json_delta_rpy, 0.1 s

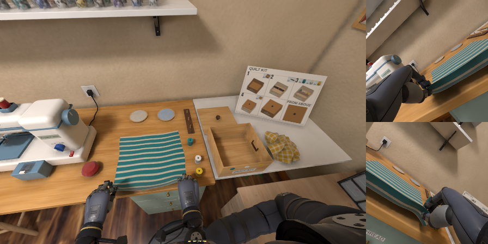R 327 -35 49, 60 0 -80, 80 0 60, 0, tips 16 41 124, 22 56 127, 4 53 126, -12 49 122, -28 49 109. L 328 247 50, 60 0 -80, -80 0 -60, 2, tips 16 -47 124, 22 -58 128, 5 -68 123, -12 -60 121, -28 -59 109. Base. Head -8 48. Camera 128 -11 657, 66 -9 -74, -14 -99 0

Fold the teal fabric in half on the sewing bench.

{"right": {"position": {"x": 10.6, "y": -0.3, "z": 15.5}, "rotation": {"roll": 0.2, "pitch": 3.7, "yaw": 0.0}}, "left": {"position": {"x": 10.6, "y": 0.3, "z": 15.7}, "rotation": {"roll": 0.1, "pitch": 3.7, "yaw": 0.0}, "grip": 0.00}}
